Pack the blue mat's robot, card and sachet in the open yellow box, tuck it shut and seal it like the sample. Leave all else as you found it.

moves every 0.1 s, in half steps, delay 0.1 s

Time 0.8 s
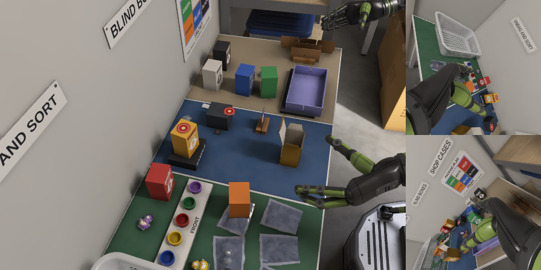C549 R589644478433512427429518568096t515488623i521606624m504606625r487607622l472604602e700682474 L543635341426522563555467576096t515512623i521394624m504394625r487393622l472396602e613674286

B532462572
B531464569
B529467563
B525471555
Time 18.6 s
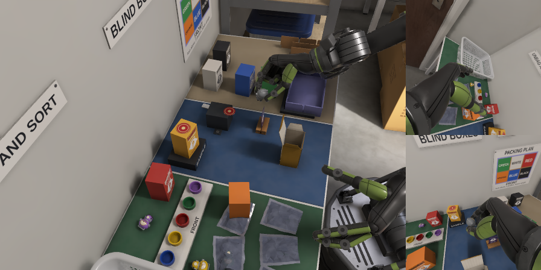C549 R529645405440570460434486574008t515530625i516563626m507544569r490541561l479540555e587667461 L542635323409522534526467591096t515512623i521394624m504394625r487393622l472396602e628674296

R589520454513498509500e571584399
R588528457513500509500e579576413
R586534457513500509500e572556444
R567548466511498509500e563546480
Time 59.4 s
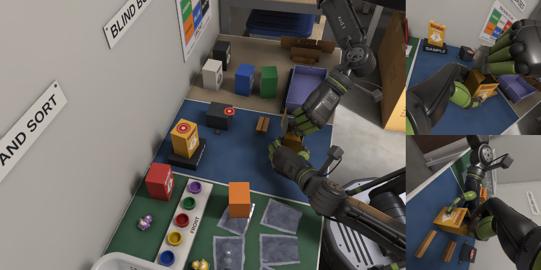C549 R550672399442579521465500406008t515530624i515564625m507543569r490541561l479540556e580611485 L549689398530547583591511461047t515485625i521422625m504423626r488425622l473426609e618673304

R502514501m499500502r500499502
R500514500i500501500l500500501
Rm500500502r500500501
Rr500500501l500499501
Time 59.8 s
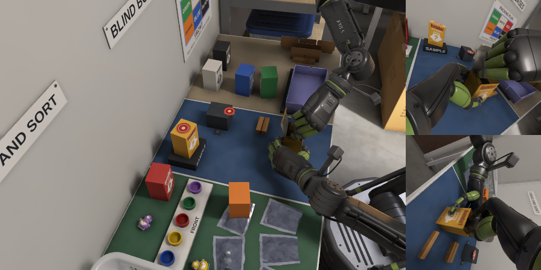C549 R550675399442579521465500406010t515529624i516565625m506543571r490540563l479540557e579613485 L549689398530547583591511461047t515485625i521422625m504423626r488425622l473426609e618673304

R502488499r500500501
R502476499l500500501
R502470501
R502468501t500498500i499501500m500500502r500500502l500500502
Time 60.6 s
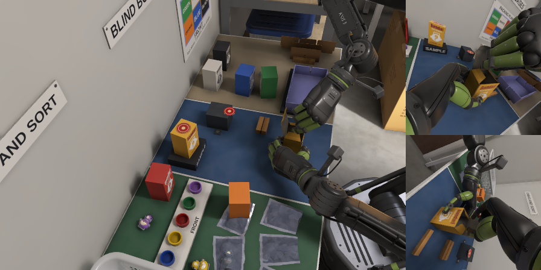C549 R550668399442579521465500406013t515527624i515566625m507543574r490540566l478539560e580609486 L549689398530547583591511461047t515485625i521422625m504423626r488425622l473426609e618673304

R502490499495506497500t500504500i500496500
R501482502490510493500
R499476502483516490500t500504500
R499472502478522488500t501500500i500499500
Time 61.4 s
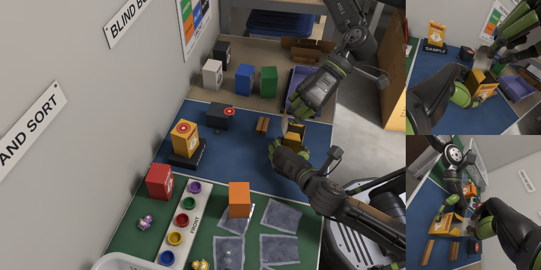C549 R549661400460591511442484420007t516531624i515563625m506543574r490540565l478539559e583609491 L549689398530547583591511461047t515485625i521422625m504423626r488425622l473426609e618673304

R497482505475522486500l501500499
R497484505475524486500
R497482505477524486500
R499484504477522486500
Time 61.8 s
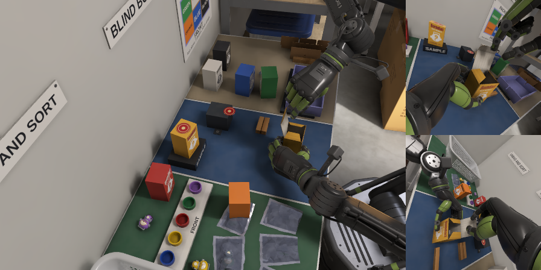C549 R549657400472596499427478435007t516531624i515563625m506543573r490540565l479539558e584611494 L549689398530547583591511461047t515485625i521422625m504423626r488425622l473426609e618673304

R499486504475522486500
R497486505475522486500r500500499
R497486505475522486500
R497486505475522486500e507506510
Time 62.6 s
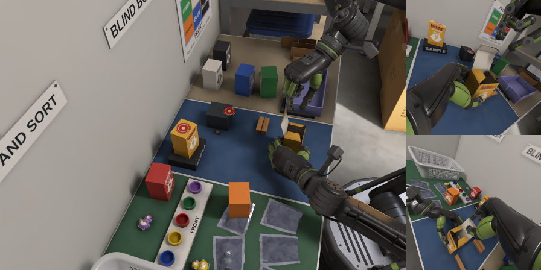C549 R548653401487595472407479471007t516531624i515563625m506543573r490540564l479539558e587615499 L549689398530547583591511461047t515485625i521422625m504423626r488425622l473426609e618673304

R497494505475522486500
R497498505475522486500
R498496507476522488500
R498498507475522486500
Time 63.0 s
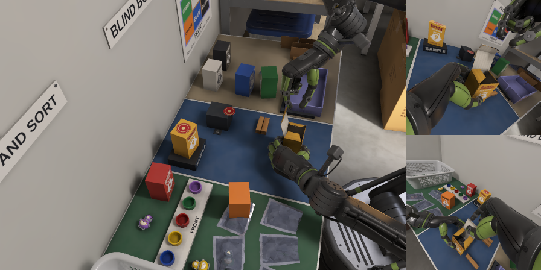C549 R547652402491588454401487494007t516531624i515563625m506543573r490540564l479539558e588619502 L549689398530547583591511461047t515485625i521422625m504423626r488425622l473426609e618673304

R499504504475522486500
R497508505477524486500
R495510505477524486500
R494510508475522486500
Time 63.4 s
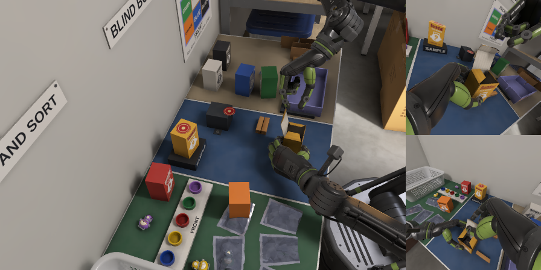C549 R546653402492581442401498511007t516531624i515563625m506543573r490540564l479539558e589622503 L549689398530547583591511461047t515485625i521422625m504423626r488425622l473426609e618673304

R490512509475522486500
R488514510475522486500
R486512508478522488500e508516508
R484510509480520489500e505510505
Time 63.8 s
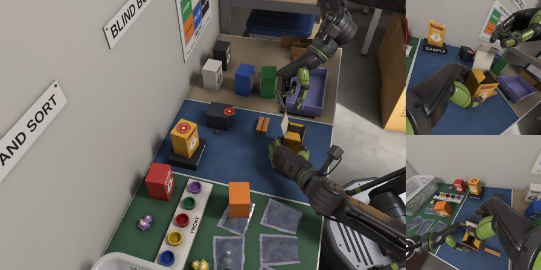C549 R543656404488568428405514528007t516531624i515563625m506543573r490540564l479539558e592628505 L549688398530547583591511461047t515485625i521422625m504423626r488425622l473426609e618673304

R487508506485514492500
R495508504490508494500
R499498502495504497500
hold
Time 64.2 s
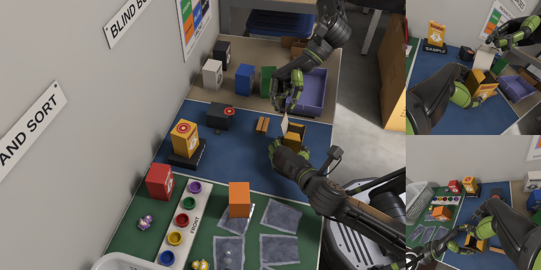C549 R540657405486563424408521534007t516531624i515563625m506543573r490540564l479539558e593630506 L549689398530547583591511461047t515485625i521422625m504423626r488425622l473426609e618673304

hold
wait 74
R505504496
R509510495500498500500
R516514491500496500500
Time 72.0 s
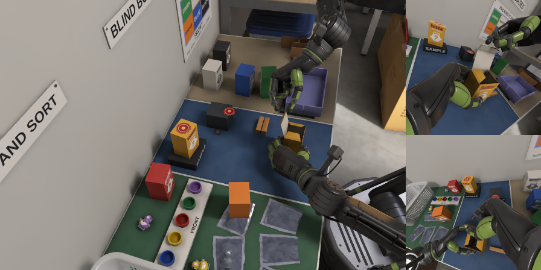C549 R541658404486563424408521534007t516531624i515563625m506543573r490540564l479539558e593631506 L549689398530547583591511461047t515485625i521422625m504423626r488425622l473426609e618673304

R524512489499496498500
R530504487497498497500
R532498489496500493500
R534498488497500490500
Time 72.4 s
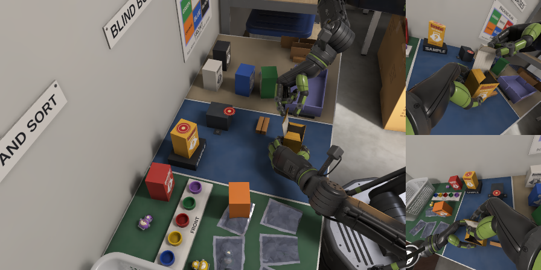C549 R546660402489562422408524532007t516531624i515563625m506543573r490540564l479539558e593632506 L549689398530547583591511461047t515485625i521422625m504423626r488425622l473426609e618673304

R534502486497500490500
R532508487497500490500
R524512491498500492500
R513514496499500498500
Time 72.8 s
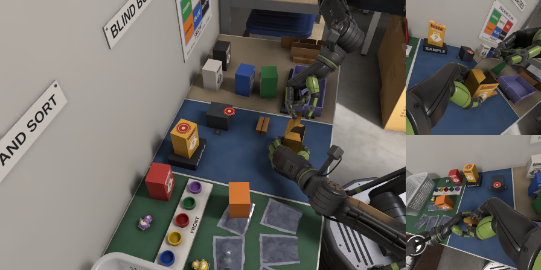C549 R553661400494561421410531531007t516531624i515563625m506543573r490540564l479539558e592633505 L549689398530547583591511461047t515485625i521422625m504423626r488425622l473426609e618673304

R504514499502500506500
R498514501504500513500
R498512501507500519500e499506496
R500508500511500526500
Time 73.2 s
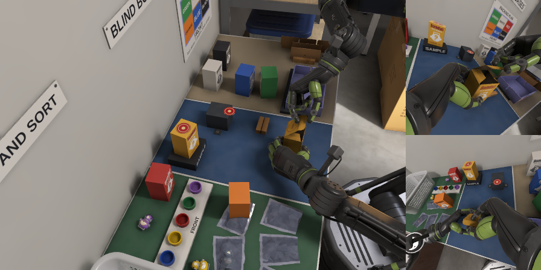C549 R553665400490562422408525532007t516531624i515563625m506543573r490540564l479539558e592635504 L549689398530547583591511461047t515485625i521422625m504423626r488425622l473426609e618673304

R504506499513500532500t499501500
R506506498511500532500
R507504496511500532500
R505506496512500534500
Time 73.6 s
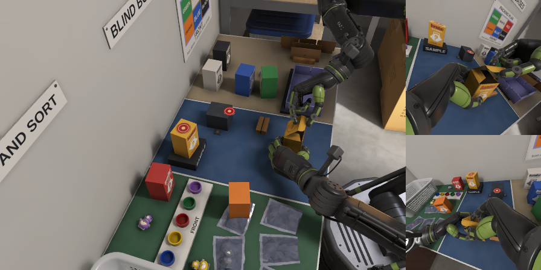C549 R553666400475564428405500533008t515530624i515563625m506543573r490540564l479539558e592640502 L549689398530547583591511461047t515485625i521422625m504423626r487425622l473426609e618673304

R504506499511500532500
R502508499510500528500e498516494
R498510501508500521500t500501500
R492508502501500502500
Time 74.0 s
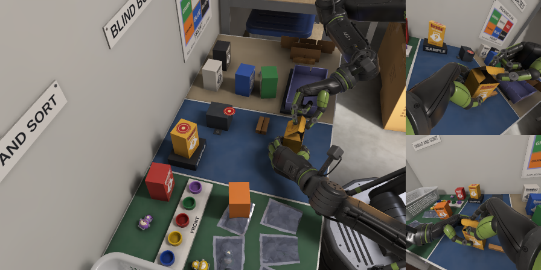C549 R553668400461563433408476531008t515530624i515563625m506543573r490540564l479539558e592644500 L549689398530547583591511461047t515485625i521422625m504423626r487425622l473426609e618673304

R491506505494500485500
R493502504493500483500
R496500501495500489500t500502499
R500500500498500494500
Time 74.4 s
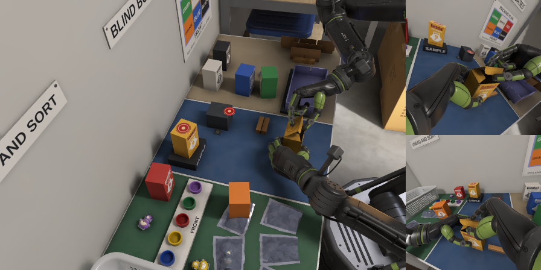C549 R551670401466563431407484532008t515530625i515563625m506543572r490540564l479539558e593643502 L549689398530547583591511461047t515485625i521422625m504423626r487425622l473426609e618673304

hold
hold
R503500497500502500500
R505504496501504502500
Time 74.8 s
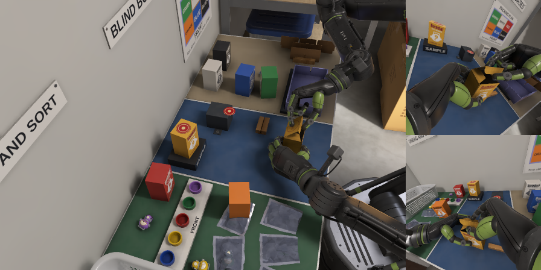C549 R551670401467564430406486532008t516530624i515563625m506543572r490540564l479539558e592643502 L549689398530547583591511461047t515485625i521422625m504423626r487425622l473426609e618673304

R507506494503502510500
R509508495506502515500
R509510495506500515500
R507508496505500509500
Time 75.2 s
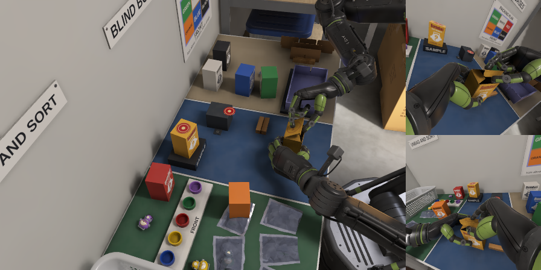C549 R552671400460563433408478534008t515530624i515563625m506543573r490540564l479539558e592646500 L549689398530547583591511461047t515485625i521422625m504423626r487425622l473426609e618673304

R506508498498500492500
R502508499491500476500e500486506
R502506499488500466500e499478511
R500504500486500465500
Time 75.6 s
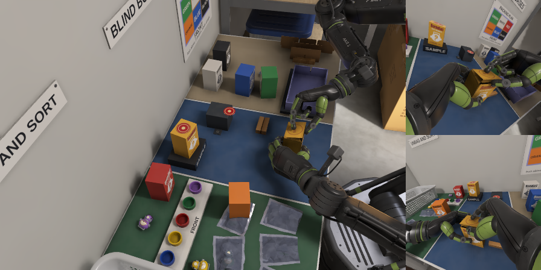C549 R553672400466564431407487534010t515528624i516564625m506543573r490540564l479539558e592644501 L549689398530547583591511461047t515485625i521422625m504423626r487425622l473426609e618673304

R498504501488500464500
R494504502488500466500
R492502502t500501500
R494504502499498496500
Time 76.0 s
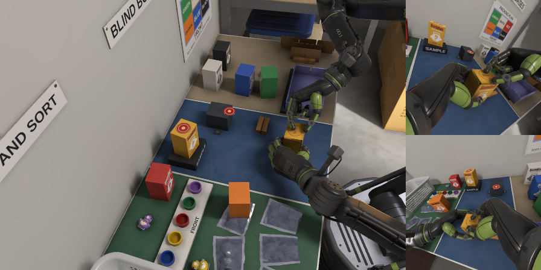C549 R552672400480563425407512535007t515531624i516562625m506543572r490540564l479539558e593641503 L549689398530547583591511461047t515485625i521422625m504423626r487425622l473426609e618673304

R498506501506498513500e499502496
R500506500511500524500
R502504499511500526500
R504504499509500524500
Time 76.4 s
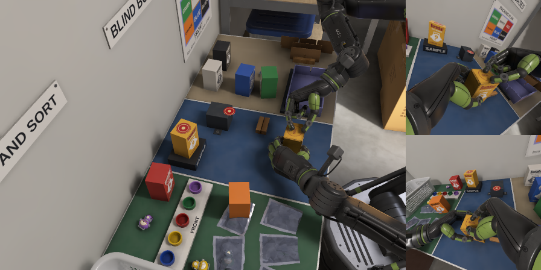C549 R551673400474564428406499534008t516529624i516561625m506543572r490540564l479539558e593643502 L549689398530547583591511461048t515485625i521421625m504423626r487425622l473426609e618673304

R502504499504502515500
hold
R501500498
R503494497
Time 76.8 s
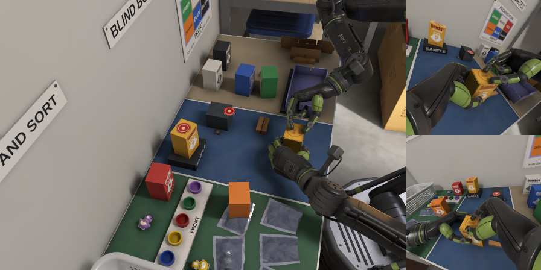C549 R551673400468563430407490534008t518529624i515562625m506543572r490540564l479539558e593644502 L549688397530547583591511461048t515485625i521421625m504423626r487425622l473426609e618673304

R508480500
R511468503
R515460508e498476507
R516456512e499470513
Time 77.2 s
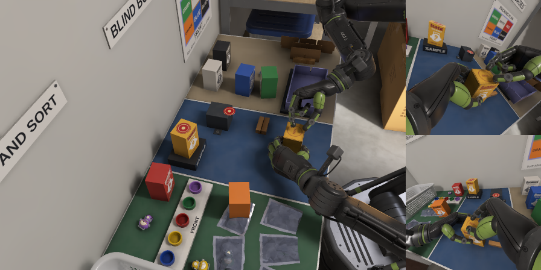C549 R552668401467564430407490534007t515531624i515562625m506543572r490540564l479539558e592641502 L549688398530547583591511461048t515485625i521421625m504423626r487425622l473426609e618673304

R511466511
R506480507
R502488501
hold
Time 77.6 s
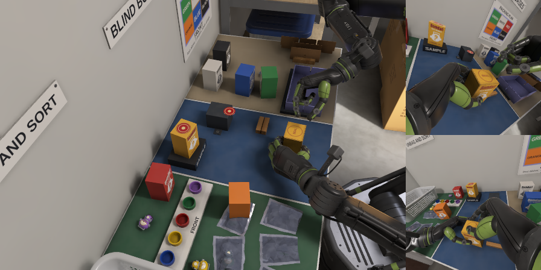C549 R554663403467564430407490534007t515531624i515562625m506543572r490540564l479539558e593638504 L549688398530547583591511461048t515485625i521421625m504423626r487425622l473426609e618673304

R502498499
hold
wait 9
R492500508507500504500 Lt500495499i500502500m500502499
R480502518517498508500t500499500i500501500r500500501 Lt500498500i500501500m500501500r500501500
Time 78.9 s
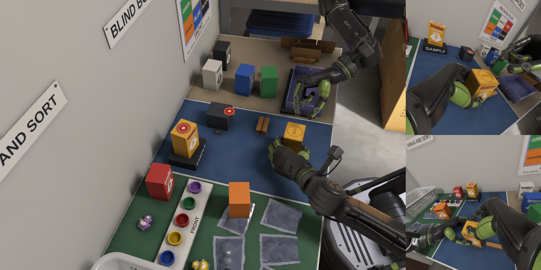C549 R554662403467564431407489534007t515531624i515562625m506543572r490540564l479539558e593638504 L549689398530547583591511461048t515485625i521421625m504423626r487425622l473426609e618673304

R466502526524498512500t500497500i500503500m500500501l500500501 Lt500501500i500499500m500499500r500499500l500499500
R458504535529500515500t500496500i500505500m500500502r500500502 L501496498t500503500i500497500m500496500r500496500l500496500
R455506538532500516500t500496500l500500501 L499492490t500505500i500494500m500494500r500494500l500494500
R453506538534498517500l500500501e504482507 L495484481t500512500i500488500m500487500r500485500l500483499
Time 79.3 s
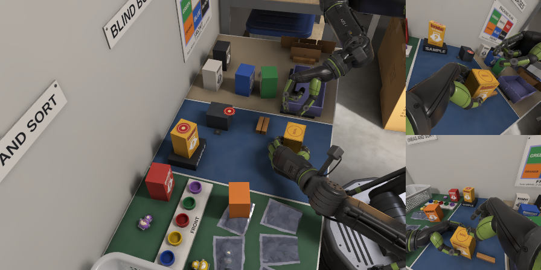C549 R545664410461573443408474530012t515528624i516566625m506543574r490540566l479539559e594635506 L549688397530547583591511461053t515487624i521419625m504421626r487423622l473424609e618673304

R453506538534498517500e502478506 L491476469t500509500i500492500m500490500
R454508536534500517500 L487472460
R454508536533500516500 L484466457
R452508536532498516500 L480460458499498498500
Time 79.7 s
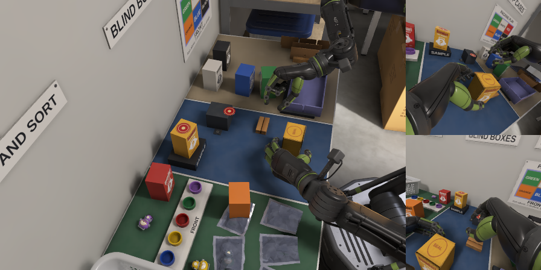C549 R534666419451579463413456520014t515526624i516567625m506543574r490540566l479539560e594632507 L546683390530547583592511461072t515497625i521410625m504410626r487409622l472408608e617670301

R452510536532498518500 L467452466497498497500
R452514534532498518500 L457444479494496493500e462454498
R453516532532498516500 L452440491493496491500e452448507
R456520527529500515500 L452442499493496491500
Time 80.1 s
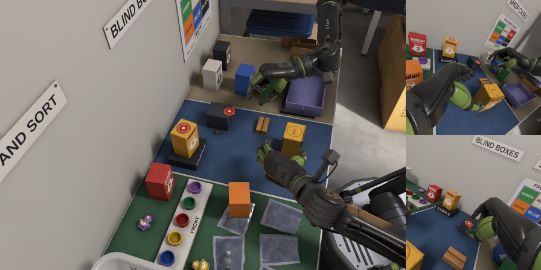C549 R522669428442579482419441506014t515526624i516567625m506543574r490540566l479539560e594631507 L537673383530548583593506463073t515497624i521410625m504410626r487409622l472408608e610660300

R467520516520500511500 L463456502494496493500t500499500
R479518506512500505500 L479472500495496495500
R490508501505500503500 L494486500
hold
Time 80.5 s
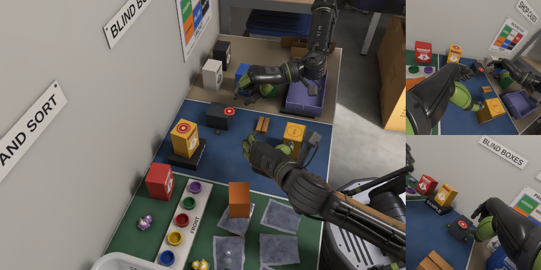C549 R515674431436577492423436497014t515526624i516567625m506543574r490540566l479539560e593633505 L530665384530550581594500465072t515497624i521410625m504410626r487409622l472408608e605655302

L502498499
hold
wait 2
R501496498
hold
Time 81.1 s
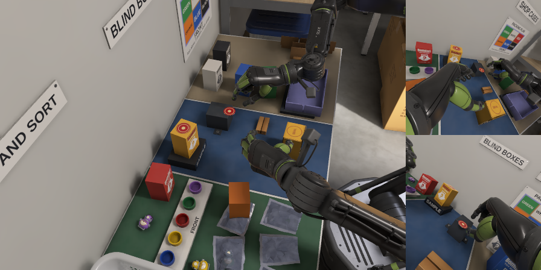C549 R515674431436577492423436497014t515526624i516567625m506543574r490540566l479539560e593633505 L530665384530550581594500466072t515497624i521410625m504410626r487409622l472408608e605655302

hold
hold
R498504499
R491512498e491498490
R485520498e490504488
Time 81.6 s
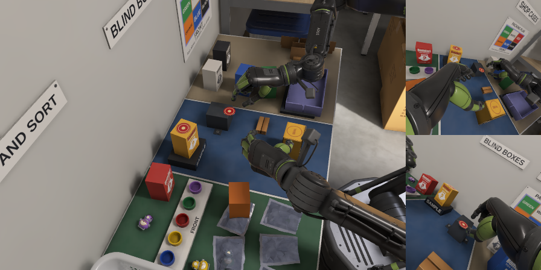C549 R513675431436577492423436497014t515526624i516567625m506543574r490540566l479539560e592633504 L530665384530550581594500466072t515497624i521410625m504410626r487409622l472408608e605655302

R481522497
R482520497
R487516497
R494508500
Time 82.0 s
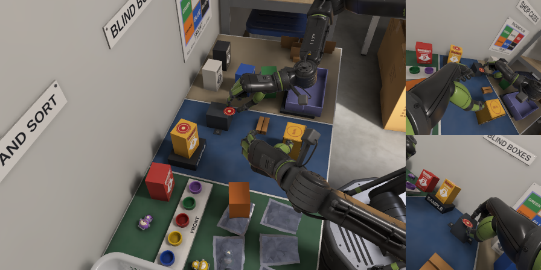C549 R509680430436577492423436497014t515526624i516567625m506543574r490540566l479539560e590636502 L530665384530550581594500466072t515497624i521410625m504410626r487409622l472408608e605655302

R498504499
hold
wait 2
Rt500504500i500496500
hold
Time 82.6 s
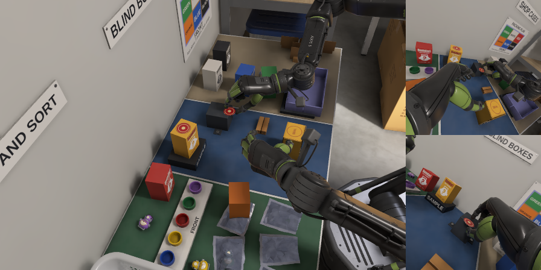C549 R509681430436577492423436497013t515527624i516567625m506543574r490540566l479539560e590636501 L530665384530550581594500466072t515497624i521410625m504410626r487409622l472408608e605655302

hold
Rt500503500i500496500
Rt500503500i500496500
Ri500496500
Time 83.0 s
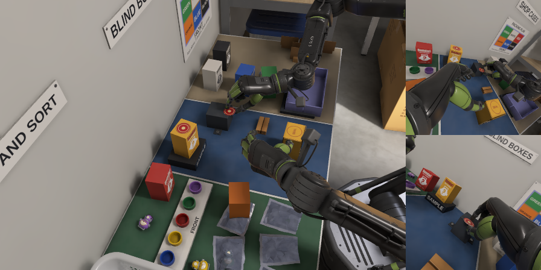C549 R509681430436577492423436497006t515531624i516561625m506543574r490540566l479539560e590636501 L530665384530550581594500466072t515497624i521410625m504410626r487409622l472408608e605655302

Rt500503500i500496500
Rt499503500i500496500
Rt500503500i501496500
Rt500503500i501495500
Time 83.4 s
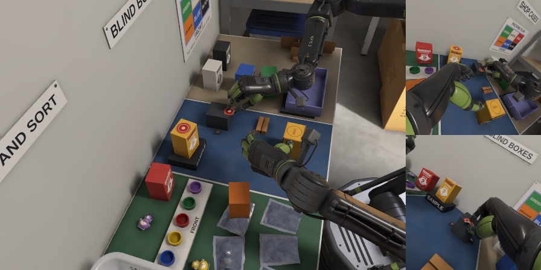C549 R509681430436577492423436497000t515535624i516557625m506543574r490540566l479539560e590636501 L530665384530550581594500466072t515497624i521410625m504410626r487409622l472408608e605655302

Rt500503500i500496500
Rt500503500i500495500
Rt500504500
Rt500502499
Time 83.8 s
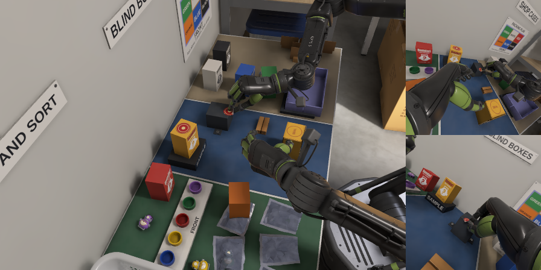C549 R509681430436577492423436497000t515537624i516552626m506543574r490540566l479539560e590636501 L530665384530550581594500466072t515497624i521410625m504410626r487409622l472408608e605655302

Rt501506498i501494497m500500497r500500498l500500498
Rt501507497i501493497r500500497l501500497
Rt501509497i501493497m500500497
Rm500500497r500500497l501501497
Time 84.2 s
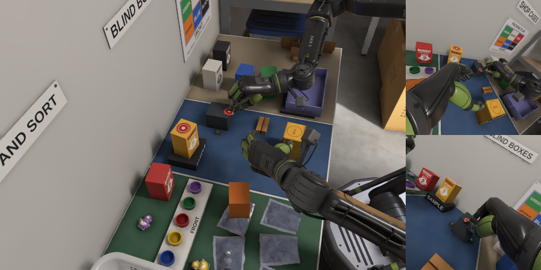C549 R509681430436577492423436497000t515538624i517550625m506543571r490540563l479539557e590636501 L530665384530550581594500466072t515497624i521410625m504410626r487409622l472408608e605655302

Rm500500497r500500497
Rm500500497l500500498
Rm500500497r500500497l500500498
hold
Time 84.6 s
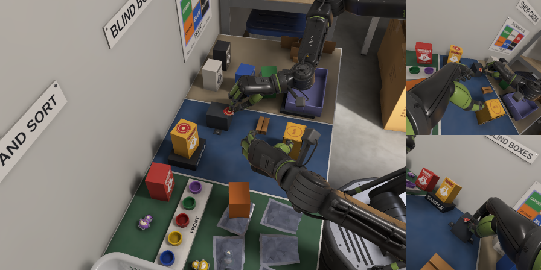C549 R509681430436577492423436497000t515538624i517550625m506543568r491540560l479540554e590636501 L530665384530550581594500466072t515497624i521410625m504410626r487409622l472408608e605655302

R500492500499500498500m500500497r499501497l500501498
R498490499501500496500
R496486499501500496500i501494498m500500497l500501498
R494484500500500494500
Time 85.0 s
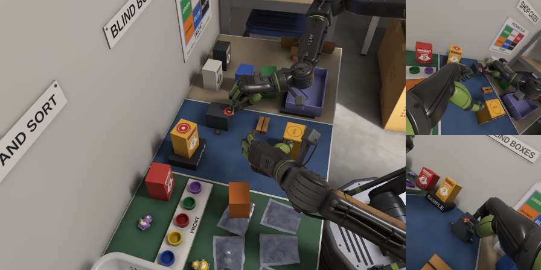C549 R508681430439579492421438497000t515536624i517549624m506544564r490541558l479541552e590635501 L530665384530550581594500466072t515497624i521410625m504410626r487409622l472408608e605655302

R494484500500500494500i501496499m500501498r500501499l500501499
R494482500501500496500
R492480500501500496500i500498499r500501499
R492478500498500494500m500501500r500501499
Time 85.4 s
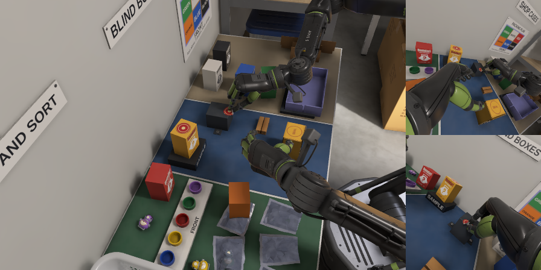C549 R507679430443582493418443496000t515532625i518547624m506544563r490542557l478542551e589633501 L530665384530550581594500466072t515497624i521410625m504410626r487409622l472408608e605655302

R492478502498500494500
R490476503501500496500r500501499
R492482502501500496500r500501500
R496482499t500506498i500497499m500500501r500500501e495480497
